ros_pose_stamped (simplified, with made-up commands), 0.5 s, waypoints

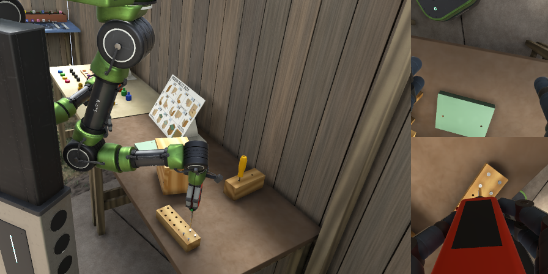R 202 -410 1038, 0 0 -100, -98 -17 0, 35, tips 0 -26 144, 12 26 146, -12 26 146. L 485 178 1045, -10 -9 -99, 53 84 -13, 125, tips 0 72 146, 12 -70 147, -12 -70 147. Base. Camera -647 -692 1781, 84 27 -48, 36 -93 11
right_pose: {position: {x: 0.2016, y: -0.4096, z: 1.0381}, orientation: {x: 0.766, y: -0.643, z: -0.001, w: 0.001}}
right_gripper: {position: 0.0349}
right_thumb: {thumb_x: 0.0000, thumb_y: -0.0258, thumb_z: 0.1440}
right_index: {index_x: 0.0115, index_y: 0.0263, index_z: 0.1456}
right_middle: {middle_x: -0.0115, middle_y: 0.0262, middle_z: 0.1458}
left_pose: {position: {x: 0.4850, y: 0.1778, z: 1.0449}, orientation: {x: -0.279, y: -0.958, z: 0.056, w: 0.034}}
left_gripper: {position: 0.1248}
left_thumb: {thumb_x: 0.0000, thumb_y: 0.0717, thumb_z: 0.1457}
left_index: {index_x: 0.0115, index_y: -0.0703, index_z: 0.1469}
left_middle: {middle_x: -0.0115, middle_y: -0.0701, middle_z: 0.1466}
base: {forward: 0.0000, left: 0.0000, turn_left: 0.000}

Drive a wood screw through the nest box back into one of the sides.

right_pose: {position: {x: 0.2008, y: -0.4113, z: 1.0230}, orientation: {x: 0.766, y: -0.643, z: -0.001, w: 0.001}}
right_gripper: {position: 0.0200}
right_thumb: {thumb_x: 0.0000, thumb_y: 0.0143, thumb_z: 0.1229}
right_index: {index_x: 0.0115, index_y: -0.0087, index_z: 0.1306}
right_middle: {middle_x: -0.0115, middle_y: -0.0077, middle_z: 0.1308}
left_pose: {position: {x: 0.4850, y: 0.1778, z: 1.0450}, orientation: {x: -0.280, y: -0.958, z: 0.056, w: 0.034}}
left_gripper: {position: 0.1247}
left_index: {index_x: 0.0115, index_y: -0.0702, index_z: 0.1470}
left_middle: {middle_x: -0.0115, middle_y: -0.0702, middle_z: 0.1473}
base: {forward: 0.0000, left: -0.0001, turn_left: 0.000}
